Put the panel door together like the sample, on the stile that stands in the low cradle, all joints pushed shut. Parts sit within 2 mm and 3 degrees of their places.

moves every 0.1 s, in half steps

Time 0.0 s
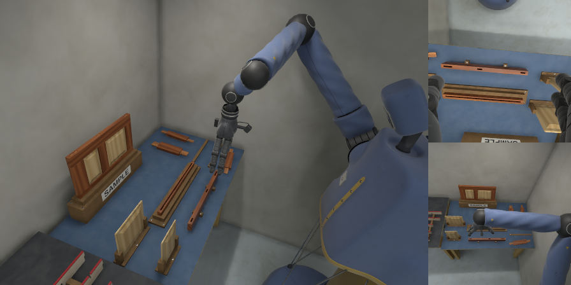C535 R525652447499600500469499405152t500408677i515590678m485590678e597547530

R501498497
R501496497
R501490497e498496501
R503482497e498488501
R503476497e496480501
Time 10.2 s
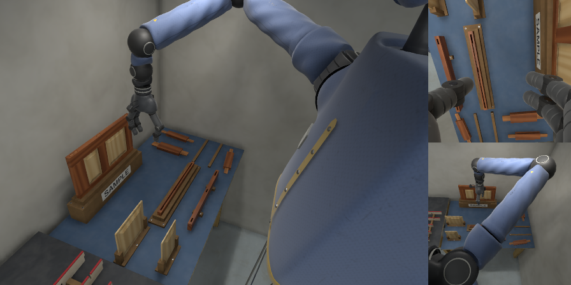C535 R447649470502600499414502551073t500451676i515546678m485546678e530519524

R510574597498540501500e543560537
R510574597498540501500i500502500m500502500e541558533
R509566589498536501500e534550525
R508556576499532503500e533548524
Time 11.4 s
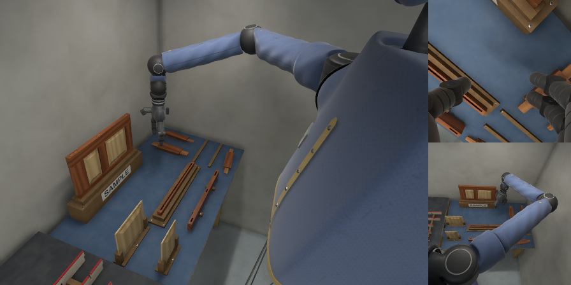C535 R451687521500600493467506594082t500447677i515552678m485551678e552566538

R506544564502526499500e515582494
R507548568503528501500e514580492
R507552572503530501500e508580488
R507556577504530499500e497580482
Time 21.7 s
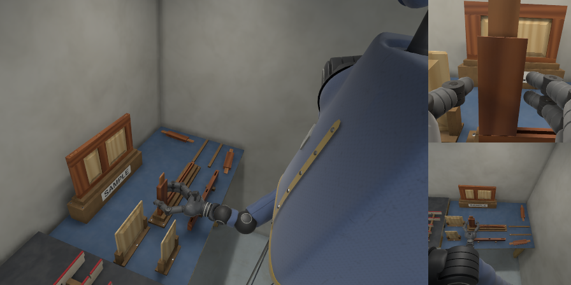C535 R469708441406501534534501594073t500451676i515547678m485547678e641674460

R516494492
R533492487e522486506
R545490482e531482507
R533492487
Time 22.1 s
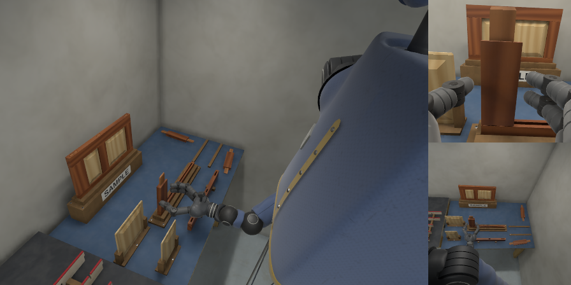C535 R476707439406501533533501594073t500451676i515547678m485547678e645672461

hold
hold
hold
hold
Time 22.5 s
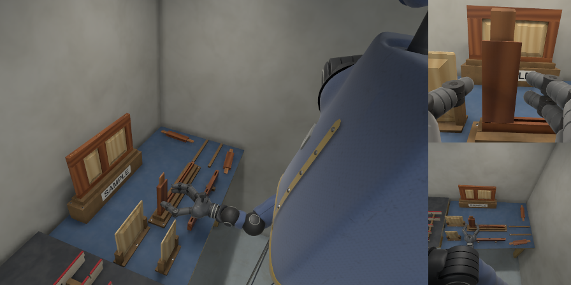C535 R476707439406501534534501594073t500451676i515547678m485547678e646672461

R501498497
R502496495
hold
R500496496
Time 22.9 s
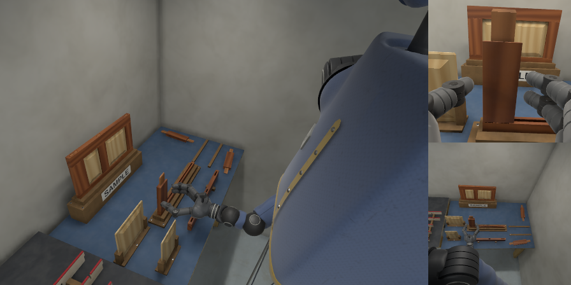C535 R476707438406501534534501594073t500451676i515547678m485547678e647672460

hold
hold
R500496500487496488500t500503500i500497500m500497500
R503494501475492473500t500506500i500496500m500496500
R505488507468488461500t500503500i500498500m500497500
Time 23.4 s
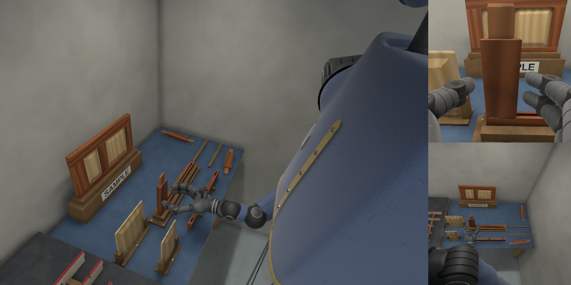C535 R476707438406516529531509595067t500455676i515544678m485545678e648669465

R508488510470486456500t500506500i500495500m500495500e501432611
R512486515476482451500t500499500i500500501m500499500e494418627
R516486519482480449500i500501500e491408626
R518484523488480453500i500502500m500502500e488402623
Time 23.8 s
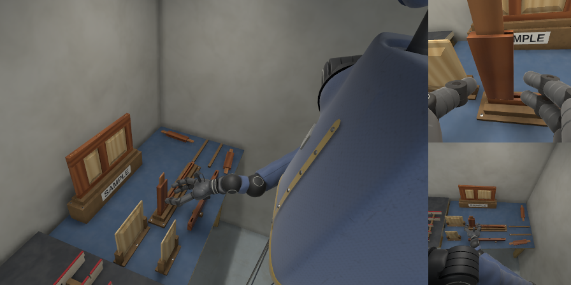C535 R479706441413546515525515596065t500456676i515543678m485543678e648655486

R518486525495478459500e474394624
R520490524497478465500e465394619
R521490526498480467500e455390615
R522494528499480470500e447392605
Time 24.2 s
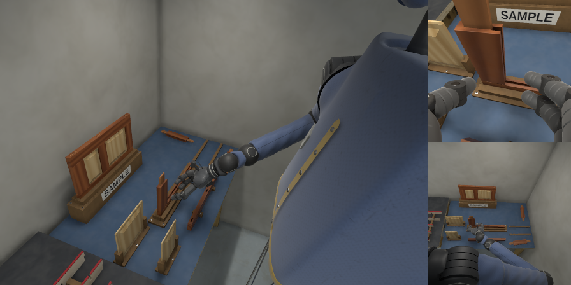C535 R483704447428569502514512598067t500455676i515544678m485544678e642637508

R520492529501480474500
R522496528501480476500
R521494526502480478500
R518496523501482480500e490484513
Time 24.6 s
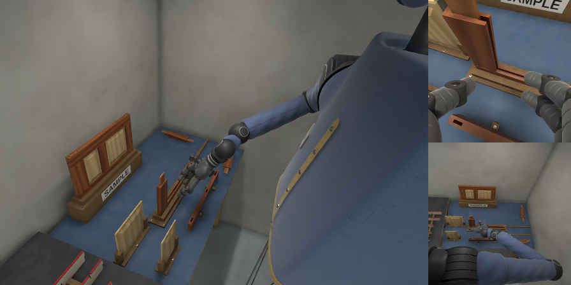C535 R488703453439579495503509600067t500455676i515544678m485544678e633620522

R515496522502484482500e525554460
R519498521502484484500e539596424
R520496522502484484500e525604417
R524498534503480481500e501578442
